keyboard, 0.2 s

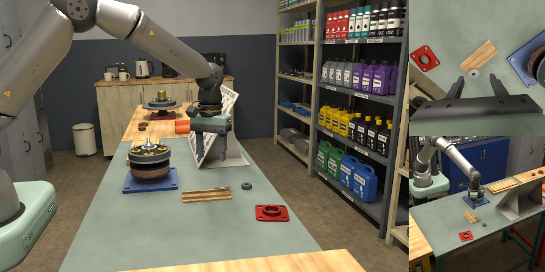R 11 304 899, 0 100 0, -88 0 48, 60. Base. Camera 1247, -1 26 96, 100 3 0

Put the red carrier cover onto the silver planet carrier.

> d34 f13 s29 q2
